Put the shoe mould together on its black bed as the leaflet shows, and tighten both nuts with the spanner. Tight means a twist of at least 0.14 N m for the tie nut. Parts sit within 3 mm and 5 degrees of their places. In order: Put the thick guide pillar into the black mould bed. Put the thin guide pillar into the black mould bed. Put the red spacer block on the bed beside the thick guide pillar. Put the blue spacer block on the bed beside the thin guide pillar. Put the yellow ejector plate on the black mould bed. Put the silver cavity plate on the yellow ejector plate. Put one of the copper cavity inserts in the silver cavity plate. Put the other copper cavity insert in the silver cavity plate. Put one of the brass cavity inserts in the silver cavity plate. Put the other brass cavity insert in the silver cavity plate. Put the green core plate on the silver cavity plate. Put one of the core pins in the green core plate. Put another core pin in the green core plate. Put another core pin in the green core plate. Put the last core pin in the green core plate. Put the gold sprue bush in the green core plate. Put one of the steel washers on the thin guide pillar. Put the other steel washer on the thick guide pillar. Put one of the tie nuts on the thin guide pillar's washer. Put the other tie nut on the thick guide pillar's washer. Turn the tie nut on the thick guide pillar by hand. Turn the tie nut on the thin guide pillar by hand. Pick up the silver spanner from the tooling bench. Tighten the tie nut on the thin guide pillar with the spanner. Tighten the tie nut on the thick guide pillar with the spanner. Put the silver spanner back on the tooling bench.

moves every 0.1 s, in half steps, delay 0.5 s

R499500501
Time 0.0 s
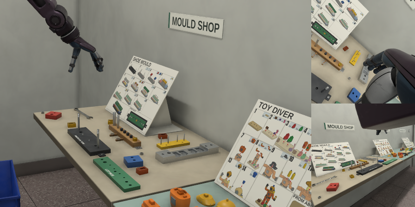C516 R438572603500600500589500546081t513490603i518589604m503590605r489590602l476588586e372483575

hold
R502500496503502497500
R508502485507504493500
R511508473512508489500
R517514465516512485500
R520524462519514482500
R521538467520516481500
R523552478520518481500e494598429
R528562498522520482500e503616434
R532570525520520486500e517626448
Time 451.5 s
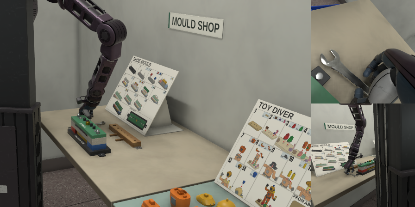C516 R425651680506599492443511582013t515521591i514557592m505537562r491534555l482532550e455546643

R500502500
hold
hold
Rt500505500i500496501
hold
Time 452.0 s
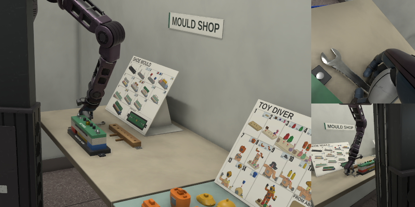C516 R425652681506599492443510582013t515521591i514557591m505537562r491534555l482532550e454547642

hold
Ri501496501
Rt500502500i501495501
Rt500497500
Ri500495500
Ri500495500
Ri500495500
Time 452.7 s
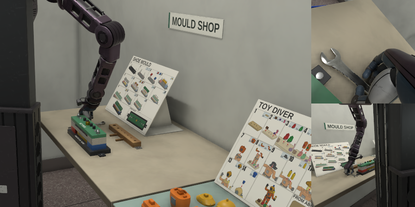C516 R425652681506599492443510582007t515526591i515553591m505537562r491534555l482532550e454547642

Ri501496500
Rt500502499i500500499
Rt500505498i500498498m500500499r500500499l500501499
R497500500m500500497r500500497l500500498
R497496503t500504499i501496499
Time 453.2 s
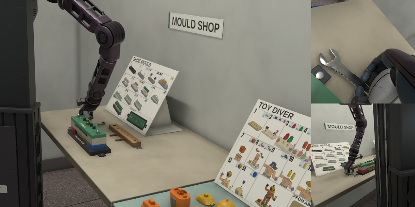C516 R425652681506599492443510582006t515523591i516546591m505537562r491534555l482532550e454547642

R497492503t500504499i501495498m500500497l501500498
R497488503m500500497r500500498l501501498
R499486501t500506497i501494497r500500498
R499486501
R499490501i501495498m500500497r500500498l500500498
R499494501
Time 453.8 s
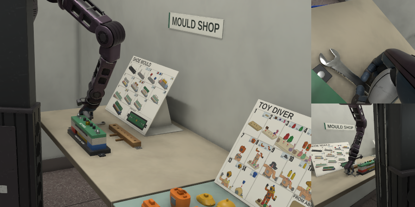C516 R425652680506599492443510582004t515525591i516547592m506537559r491534553l482533548e455546643

hold
Rm500501498r500501498l500501498
hold
hold
hold
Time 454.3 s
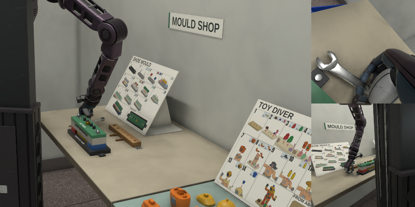C516 R425649680506599492443510582003t515525591i516545591m506537555r492534550l482534545e457544643

Rt501506497r500501499l501499501
hold
hold
Rl501499501
hold
hold
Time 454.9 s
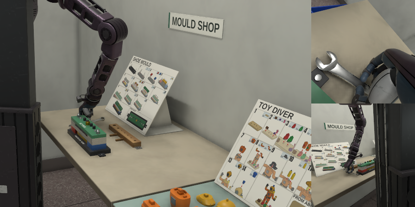C516 R425649680506599492443510582004t515525591i517545591m506538553r492535548l482534543e457544643

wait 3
R499476501500498500500
R499448501500496500500
R496418501497484497500
R491402503496470496500
R483412502492450494500
R480434499490436490500
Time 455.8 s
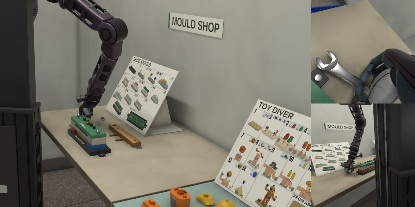C516 R425647681506599492443510581004t515525591i517545591m506538553r492536547l483533544e458542643

R487458498492438488500
R490480498495452491500
R489492497496460493500
R489494497496458493500
R487498498496444490500
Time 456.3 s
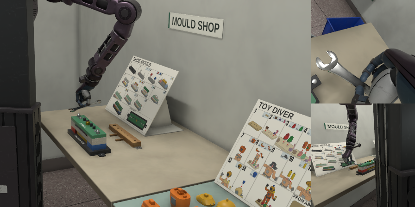C516 R423626680514599491420517558004t515525591i517545591m506538553r492536547l483533544e471523664

R484506498498434486500
R483524497499438487500
R487538495500454492500
R492530497499474496500
R497510500499490499500
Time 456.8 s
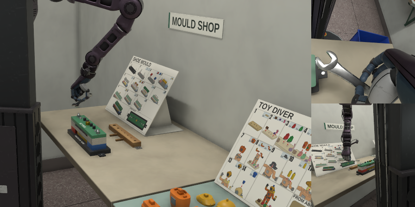C516 R421623680526597496405526519004t515525591i517545591m506538553r492536547l483533544e472522671

R499500501
hold
hold
hold
hold
